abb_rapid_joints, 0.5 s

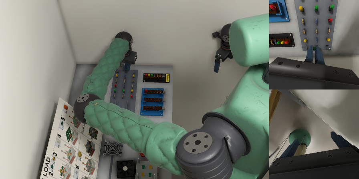R joints -19 28 16 132 35 -113 7, 424 -465 978, 1 1 -100, 1 -100 -1, 110. L joints 66 6 -91 67 68 -77 -2, 814 -165 912, 0 0 -100, 92 40 0, 9. Torso joints 923. Base. Camera -105 630 2359, 44 -40 -80, -73 -68 -6
T_ROB_R: MoveAbsJ [-19.3,28.1,16.4,131.5,34.9,-113.1,7.4], vmax, fine, tool0;
T_ROB_R: g_MoveTo 110.0;
T_ROB_L: MoveAbsJ [65.7,5.8,-91.5,67.4,68.3,-76.8,-1.9], vmax, fine, tool0;
T_ROB_L: g_MoveTo 8.8;
Set_torso [923.1];
Set_base [0.0,0.0,0.0];

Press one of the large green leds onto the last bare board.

T_ROB_R: MoveAbsJ [-19.4,28.1,16.3,131.4,34.8,-113.0,7.4], vmax, fine, tool0;
T_ROB_L: MoveAbsJ [68.4,10.5,-98.5,80.6,69.9,-74.8,-49.2], vmax, fine, tool0;
T_ROB_L: g_MoveTo 6.0;
